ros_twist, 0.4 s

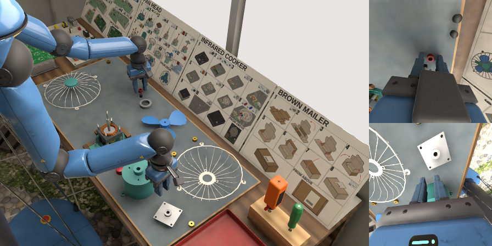R 369 -405 99, 0 0 -100, -99 -16 0, 21. L 642 130 32, 0 0 -100, 96 -26 0, 32. Base. Camera -72 -1022 1131, 46 55 -70, 78 -62 3

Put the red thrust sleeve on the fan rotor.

right_twist: {linear: {x: 0.000, y: 0.000, z: 0.000}, angular: {x: 0.00, y: 0.00, z: 0.00}}
right_gripper: {position: 0.021}
left_twist: {linear: {x: 0.000, y: 0.000, z: 0.000}, angular: {x: 0.00, y: 0.00, z: 0.00}}
left_gripper: {position: 0.000}
cmd_vel: {linear: {x: 0.000, y: 0.000}, angular: {z: 0.000}}
